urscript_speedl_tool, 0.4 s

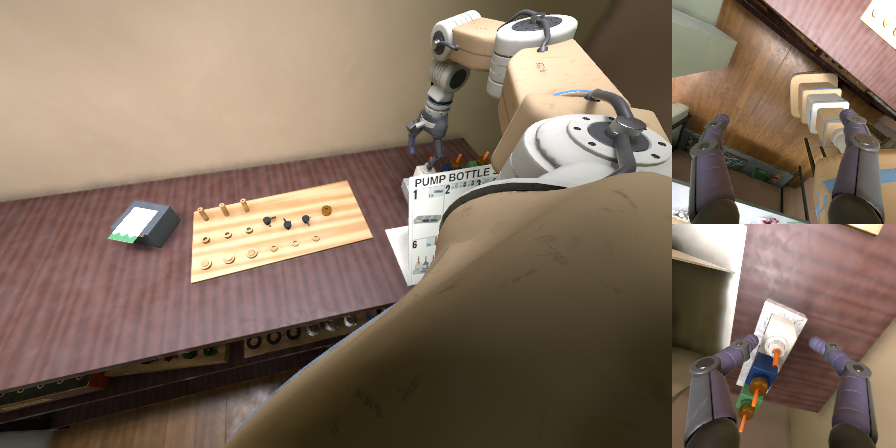R 255 495 611, 1 100 -1, -49 1 87, 59, tips 0 -38 146, 0 38 146. L -462 188 -80, 1 100 0, 67 0 75, 126, tips 0 75 146, 0 -74 147. Base. Head -48 53. Camera 1466, 0 80 60, 100 0 0

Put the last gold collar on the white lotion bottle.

speedl(in_tool([-0.008, -0.005, 0.002, 0.00, 0.00, 0.00]), a=5) # right
rq_move(135) # right
set_thumb([0.000, 0.000, 0.000]) # right
set_index([0.000, 0.000, 0.000]) # right
speedl(in_tool([-0.009, 0.007, -0.005, 0.00, 0.01, 0.00]), a=5) # left
rq_move(0) # left
set_thumb([0.000, 0.000, 0.000]) # left
set_index([0.000, 0.000, 0.000]) # left
set_base([0.031, 0.046, 0.014])
set_head([0.00, 0.00])
